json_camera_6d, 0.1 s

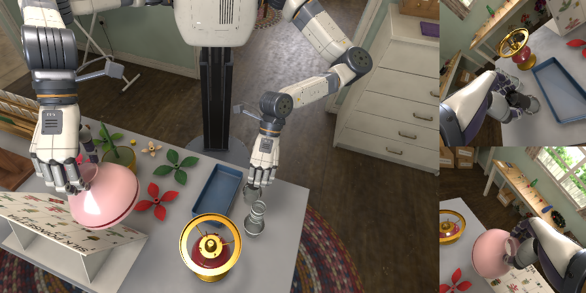R -255 49 497, 2 65 76, 0 76 -65, 48, tips 16 16 124, 20 77 125, 5 82 125, -13 74 121, -28 77 109. L 111 82 797, -1 64 77, 27 -74 62, 48, tips 15 -16 124, 21 -78 125, 4 -79 125, -12 -79 122, -28 -81 110. Base. Camera 829, 1 -64 -77
{"right": {"position": [-0.255, 0.049, 0.497], "rotation": [1.000, -0.010, -0.020, -0.005, 0.764, -0.645], "gripper": 0.048, "thumb": [0.016, 0.016, 0.124], "index": [0.020, 0.077, 0.125], "middle": [0.005, 0.082, 0.125], "ring": [-0.013, 0.074, 0.121], "little": [-0.028, 0.077, 0.109]}, "left": {"position": [0.111, 0.082, 0.797], "rotation": [-0.963, -0.214, 0.162, 0.268, -0.736, 0.621], "gripper": 0.048, "thumb": [0.015, -0.016, 0.124], "index": [0.021, -0.078, 0.125], "middle": [0.004, -0.079, 0.125], "ring": [-0.012, -0.079, 0.122], "little": [-0.028, -0.081, 0.110]}, "base": [0.000, 0.000, 0.000]}

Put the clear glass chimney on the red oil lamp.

{"right": {"position": [-0.255, 0.047, 0.496], "rotation": [1.000, -0.010, -0.020, -0.005, 0.764, -0.646], "gripper": 0.033, "thumb": [0.015, 0.033, 0.121], "index": [0.019, 0.070, 0.124], "middle": [0.005, 0.073, 0.123], "ring": [-0.012, 0.073, 0.121], "little": [-0.028, 0.077, 0.109]}, "left": {"position": [0.111, 0.072, 0.773], "rotation": [-0.963, -0.215, 0.162, 0.269, -0.736, 0.622], "gripper": 0.064, "thumb": [0.015, -0.007, 0.124], "index": [0.021, -0.086, 0.125], "middle": [0.004, -0.087, 0.125], "ring": [-0.012, -0.087, 0.122], "little": [-0.027, -0.087, 0.109]}, "base": [0.000, 0.000, 0.000]}
